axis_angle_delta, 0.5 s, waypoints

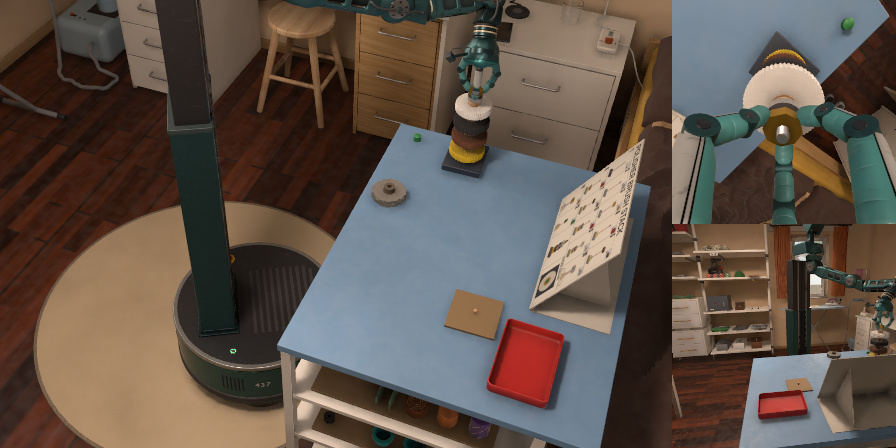R 635 12 250, 0 -1 -100, 33 94 -1, 30, tips 0 -24 152, 20 11 151, -20 12 152. Base. Camera 2 -1736 1545, 10 70 -70, 99 -14 1

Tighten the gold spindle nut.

position: -0.1 -0.1 0.0; rotation: 0.01 0.01 1.00 20.9; gripper: 3.6; thumb: 0.0 -0.4 0.0; index: 0.3 0.2 0.0; middle: -0.3 0.2 0.0
base: 0.0 0.0 0.0
